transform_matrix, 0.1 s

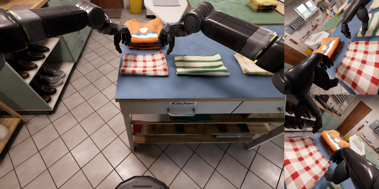R 688 -108 942, 11 6 -99, 89 44 13, 42, tips 15 20 125, 21 76 125, 4 77 126, -12 77 122, -28 79 109. L 699 86 941, 10 -7 -99, -84 53 -12, 43, tips 15 -19 124, 21 -77 125, 4 -77 125, -13 -76 122, -28 -78 109. Base. Head 0 46. Camera 126 0 1307, 62 0 -79, 0 -100 0
right matrix: -0.442 0.890 0.113 0.688 0.897 0.438 0.058 -0.108 0.002 0.127 -0.992 0.942; gripper: 0.042; thumb: 0.015 0.020 0.125; index: 0.021 0.076 0.125; middle: 0.004 0.077 0.126; ring: -0.012 0.077 0.122; little: -0.028 0.079 0.109
left matrix: -0.536 -0.838 0.105 0.699 -0.844 0.532 -0.066 0.086 0.000 -0.124 -0.992 0.941; gripper: 0.043; thumb: 0.015 -0.019 0.124; index: 0.021 -0.077 0.125; middle: 0.004 -0.077 0.125; ring: -0.013 -0.076 0.122; little: -0.028 -0.078 0.109
base: 0.000 0.000 0.000
head: -0.001 0.799

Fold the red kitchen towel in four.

right matrix: -0.504 0.861 0.073 0.671 0.864 0.502 0.038 -0.097 -0.004 0.082 -0.997 0.924; gripper: 0.037; thumb: 0.015 0.022 0.124; index: 0.021 0.073 0.125; middle: 0.004 0.074 0.125; ring: -0.012 0.072 0.122; little: -0.028 0.074 0.109
left matrix: -0.586 -0.808 0.065 0.680 -0.811 0.584 -0.045 0.074 -0.001 -0.079 -0.997 0.923; gripper: 0.037; thumb: 0.015 -0.023 0.124; index: 0.021 -0.073 0.125; middle: 0.004 -0.074 0.125; ring: -0.013 -0.072 0.122; little: -0.027 -0.074 0.109
